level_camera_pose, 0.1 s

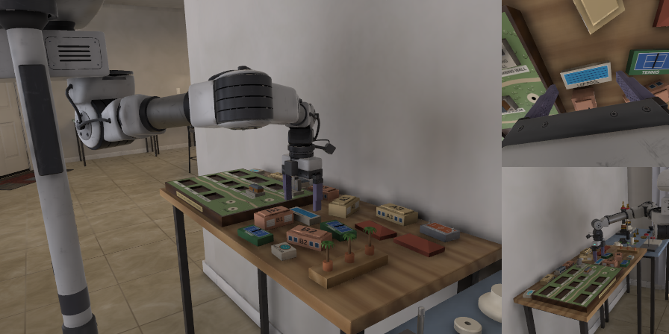R 121 306 943, -1 100 0, 54 1 -84, 109. Base. Camera 1178, -1 21 98, 100 5 0
R530576486499600500554501416109 B500500500

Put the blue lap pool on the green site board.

R531579485500600500554500416109
